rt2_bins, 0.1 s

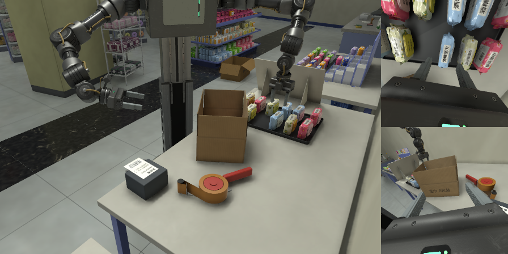R 523 -282 1047, 18 96 -21, 98 -18 0, 99. L 444 422 932, -1 0 -100, 83 56 0, 60. Base. Camera 1537 -341 1494, -84 23 -49, 26 97 0

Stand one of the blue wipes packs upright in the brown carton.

0 128 128 128 128 128 128 27 127 129 126 126 128 127 117 128 128 128
